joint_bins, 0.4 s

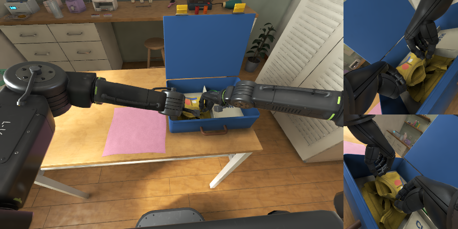R joints 87 61 -105 114 55 -35 50, 518 -172 73, 2 19 -98, 92 39 10, 1, tips 13 33 104, 17 46 105, 4 48 105, -11 43 102, -23 44 92. L joints 91 12 -110 102 41 -64 94, 514 -74 72, 8 -7 -99, -96 25 -9, 0, tips 14 -36 103, 18 -48 104, 3 -49 105, -10 -45 102, -23 -47 92. Torso joints 679. Base. Camera 129 -7 542, 62 -5 -79, -8 -100 0

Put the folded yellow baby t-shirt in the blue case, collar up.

126 127 127 128 131 128 125 0 128 128 128 128 128 128 128 128 128 128 128 128 128 128 128 126 127 127 128 129 127 127 0 128 128 128 128 128 128 128 128 128 128 128 128 128 128 128 128 128 128 128
